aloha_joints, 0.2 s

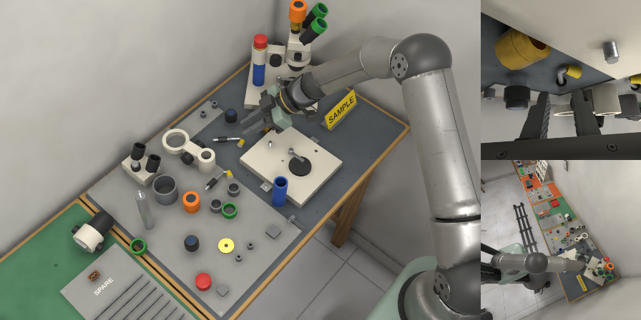R joints 35 54 13 92 64 43 50, 653 -119 46, 49 58 -66, -76 65 0, 24. Torso joints 505. Base. Camera 113 512 1118, 37 -42 -83, -74 -67 1
[0.613, 0.943, 0.222, 1.613, 1.110, 0.744, 0.869, 0.22, 0.505, 0.000, 0.000, 0.000]

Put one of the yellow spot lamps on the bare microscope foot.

[0.589, 0.963, 0.229, 1.594, 1.120, 0.723, 0.877, 0.27, 0.505, 0.000, 0.000, 0.000]
